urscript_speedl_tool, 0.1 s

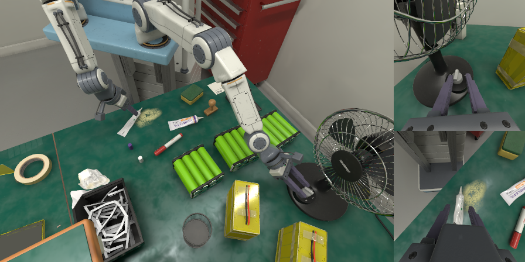R -244 643 527, 15 93 33, 91 0 -42, 45. L 378 641 215, 73 53 -44, -52 1 -85, 30. Camera 1456, 4 83 56, 100 -4 0

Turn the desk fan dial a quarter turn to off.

speedl(in_tool([0.000, 0.000, 0.000, 0.00, 0.00, 0.00]), a=5) # right
rq_move(112) # right
speedl(in_tool([-0.002, 0.012, -0.003, 0.00, 0.00, 0.00]), a=5) # left
rq_move(159) # left
